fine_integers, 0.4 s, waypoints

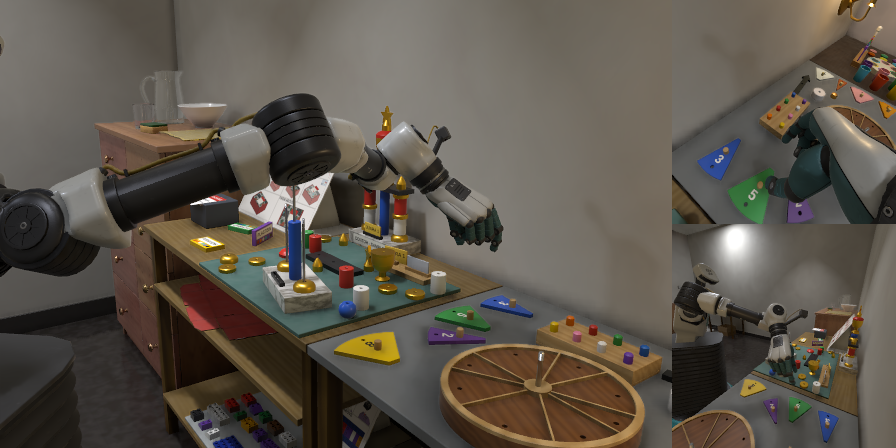R 477 -763 889, 33 -21 -92, -53 -85 0, 32, tips 15 14 124, 15 79 125, 6 44 74, -10 40 66, -21 39 60. Base. Camera -594 -624 1210, 96 11 -27, 11 -99 0
47669,-76337,88909,28576,-8165,5833,3234,1498,1428,12443,1537,7941,12528,583,4383,7421,-974,4002,6618,-2148,3933,5957,0,0,0

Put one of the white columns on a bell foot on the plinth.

61120,-71573,79735,29087,-5170,7631,3238,1506,1400,12445,1540,7957,12529,584,4383,7412,-979,4001,6592,-2148,3941,5932,-9,1,-2
